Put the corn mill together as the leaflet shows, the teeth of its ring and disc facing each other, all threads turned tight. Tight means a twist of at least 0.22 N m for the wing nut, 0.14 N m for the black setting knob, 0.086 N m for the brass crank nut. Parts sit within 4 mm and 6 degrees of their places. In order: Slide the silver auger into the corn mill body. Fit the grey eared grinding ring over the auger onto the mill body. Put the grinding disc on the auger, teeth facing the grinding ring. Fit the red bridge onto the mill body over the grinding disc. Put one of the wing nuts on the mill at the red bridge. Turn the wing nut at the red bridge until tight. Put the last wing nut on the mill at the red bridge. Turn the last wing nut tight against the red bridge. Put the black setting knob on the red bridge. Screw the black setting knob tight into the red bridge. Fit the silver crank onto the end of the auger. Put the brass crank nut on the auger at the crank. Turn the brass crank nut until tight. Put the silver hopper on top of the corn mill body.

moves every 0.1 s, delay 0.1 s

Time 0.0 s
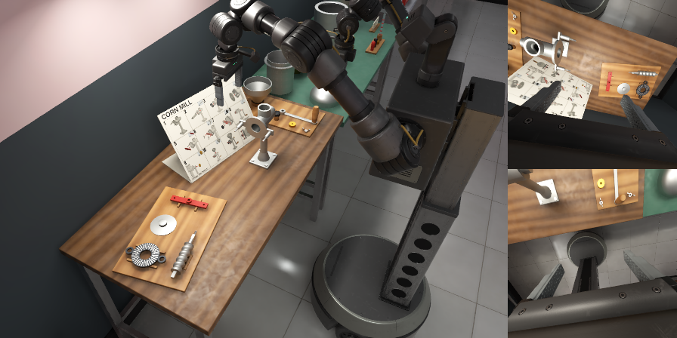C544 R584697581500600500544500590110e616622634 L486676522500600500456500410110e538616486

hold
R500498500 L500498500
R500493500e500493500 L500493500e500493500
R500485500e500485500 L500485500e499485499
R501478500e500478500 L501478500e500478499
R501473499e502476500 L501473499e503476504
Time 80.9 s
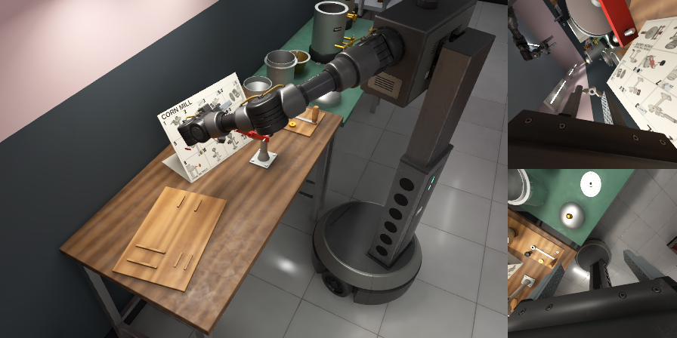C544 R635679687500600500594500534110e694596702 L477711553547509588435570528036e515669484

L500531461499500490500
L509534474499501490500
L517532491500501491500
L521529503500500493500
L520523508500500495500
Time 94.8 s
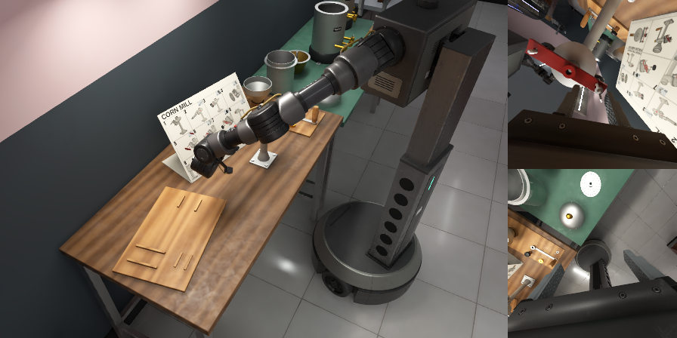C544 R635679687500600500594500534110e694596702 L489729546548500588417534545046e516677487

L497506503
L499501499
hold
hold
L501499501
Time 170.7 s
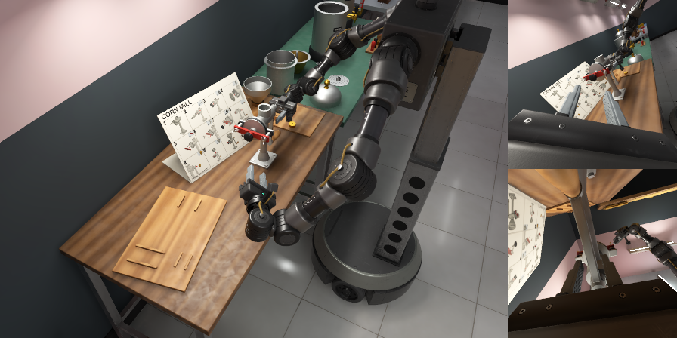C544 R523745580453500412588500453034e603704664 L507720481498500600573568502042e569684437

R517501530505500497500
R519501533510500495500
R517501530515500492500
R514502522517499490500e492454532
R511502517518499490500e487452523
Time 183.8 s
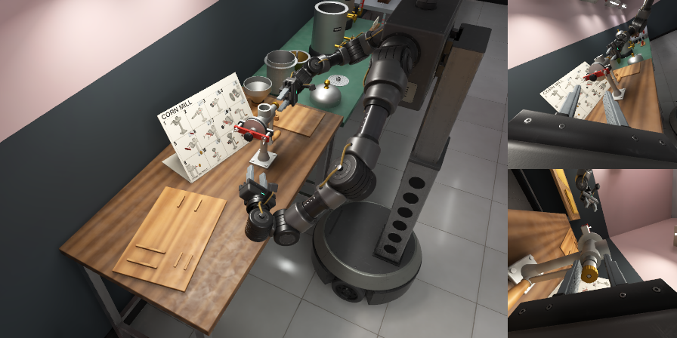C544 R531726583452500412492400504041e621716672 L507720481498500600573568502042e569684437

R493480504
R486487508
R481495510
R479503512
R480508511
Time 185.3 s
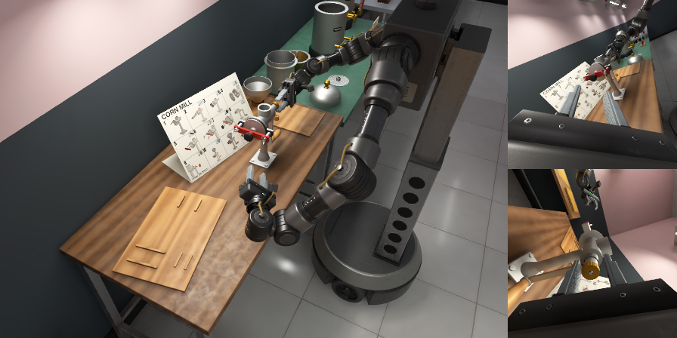C544 R530728583452501412492400504041e621716671 L507720481498500600573568502042e569684437

R499478500
R493481504
R486488508
R481495511
R479503512
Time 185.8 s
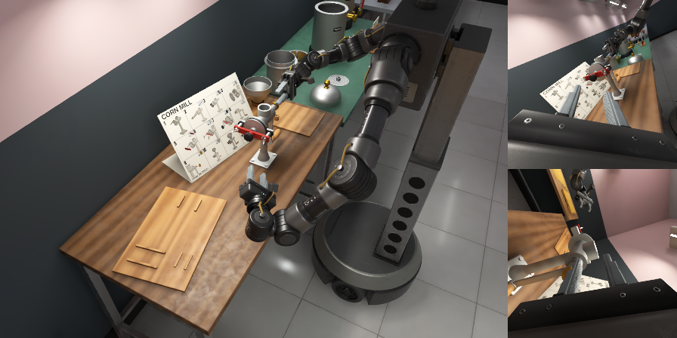C544 R526720585452500412493400504040e618713673 L507720481498500600573568502042e569684437

R479507512
R485515509
R492522505
R501525500
R509522496
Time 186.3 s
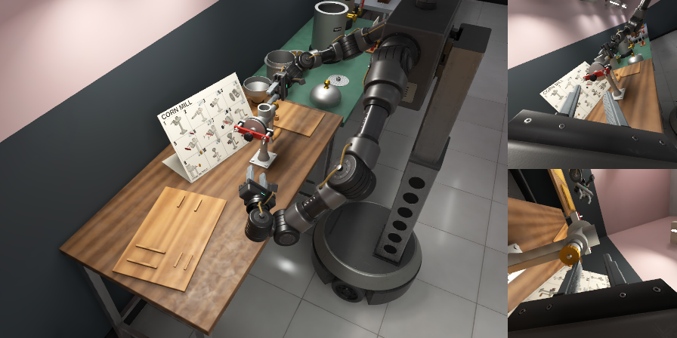C544 R520726588452499412493400504040e614711670 L507720482498500600573568502042e569684437

R516515491
R521508489
R516504492
R507505497
hold
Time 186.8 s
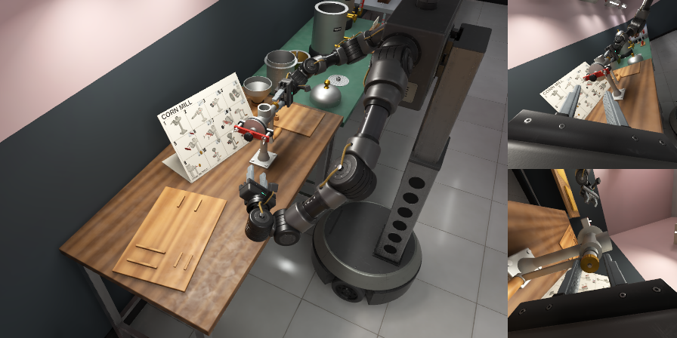C544 R526730585452500412493400504041e618715670 L507720481498500600573568502042e569684437

hold
R500501500
hold
hold
hold
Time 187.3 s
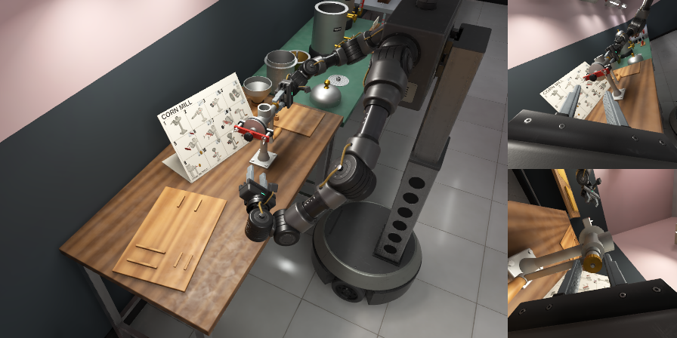C544 R526731585452500412493400504041e618715669 L507720481498500600573568502042e569684437

R500500500500500500483
hold
hold
hold
R501500501499500498500
R501500501494500489494
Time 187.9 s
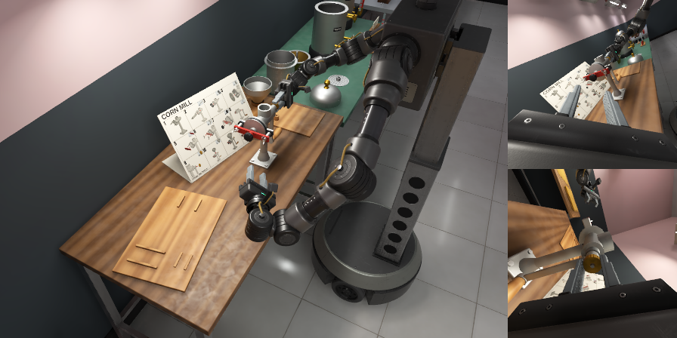C544 R526731585452500412493400504029e618715669 L507720481498500600573568502042e569684437

R501500500489500480500
R501500500486500475500
R501500500486500475500
R501500500486500475500
R501501500486500475500
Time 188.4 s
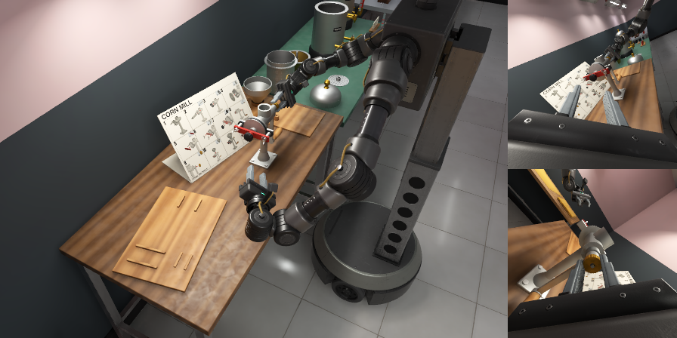C544 R526731585452500412463409520029e619717667 L507720481498500600573568502042e569684437

R501501500486500474500
R501501501486500474500
R501501500486500474500
R500501500486500474500
R501501500486500475500
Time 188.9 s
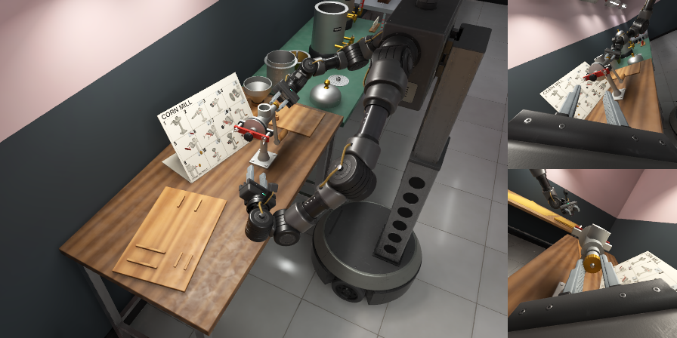C544 R526731585452500412429441539029e620719664 L507720481498500600573568502042e569684437

R501501500486500474500
R501501500486500474500
R501501500487500476500
R501501500490500482500
R501501500493500487500
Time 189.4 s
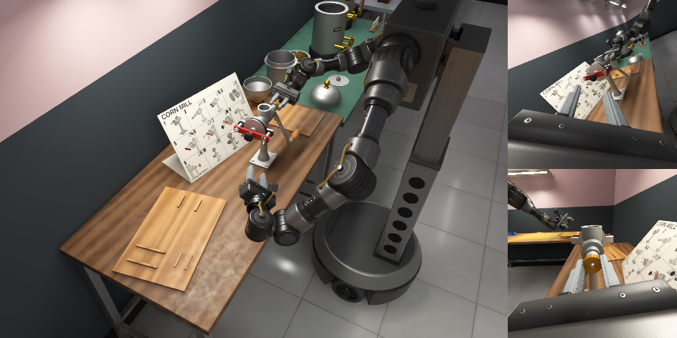C544 R526731585452500412413489548029e621722660 L507720481498500600573568502042e569684437

R501501500495500490500
R501501500495500491500
R501500500502500503500
hold
hold
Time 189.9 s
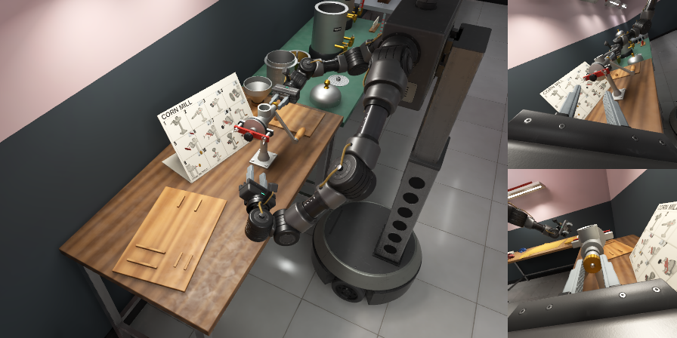C544 R526731585452500412412497548029e620722659 L507720482498500600573568502042e569684437

hold
hold
R500500500505500510500
R500500500511500521500
R500500500515500527500
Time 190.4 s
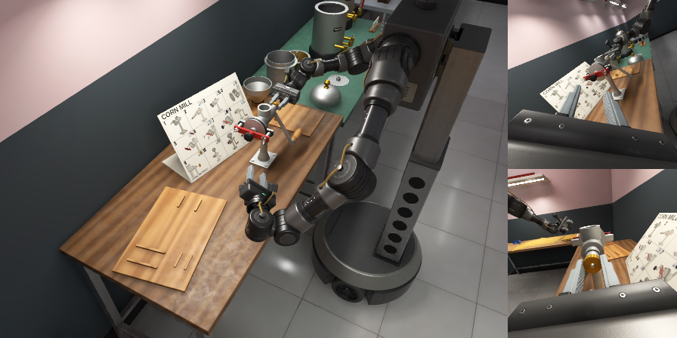C544 R526731585452500412414480547029e620721660 L507720481498500600573568502042e569684437

R500500500515500527500
R500500500515501527500
R500500501514500525500
R500500501509500516500
hold
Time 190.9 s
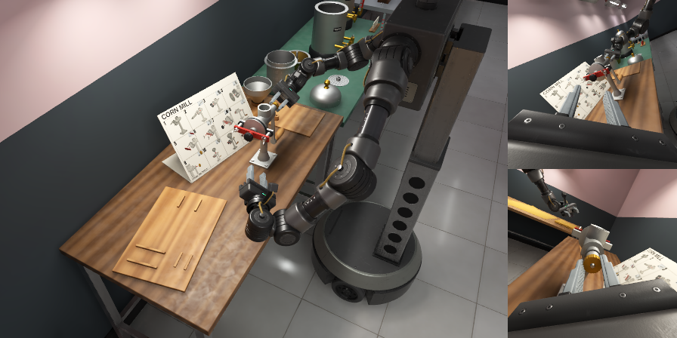C544 R526731585452500412432437537029e620719664 L507720481498500600573568502042e569684437

hold
hold
R500499501500500500512
hold
hold
hold
